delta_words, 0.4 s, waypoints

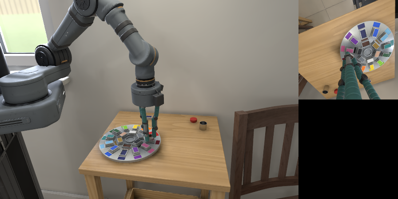R -20 434 656, 1 100 1, -98 1 -18, 24. Base. Camera 500, -2 41 91, 100 4 0

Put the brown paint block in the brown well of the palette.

R left 75 down 11 away 1 cw 24 tipleft 1 close 3 B500500500
